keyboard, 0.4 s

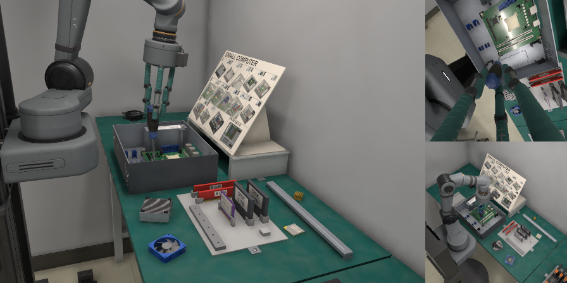R -151 283 977, -12 99 -2, 77 11 62, 36. Base. Camera 491, 2 35 94, 100 -5 0

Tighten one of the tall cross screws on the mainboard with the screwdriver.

> d1 s1 e18 j1 x36
